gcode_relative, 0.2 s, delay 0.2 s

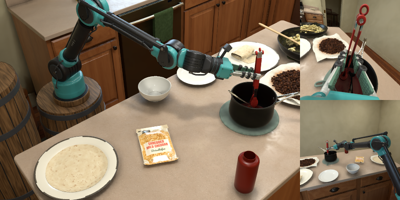R 642 -884 1112, 78 -54 -31, -57 -82 0, 18. Camera -357 -1537 1894, 47 63 -62, 78 -62 -5

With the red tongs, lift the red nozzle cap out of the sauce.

G91 G1 X-0.8 Y0.4 Z17.5 A0.0 B0.0 C0.0 S10.9
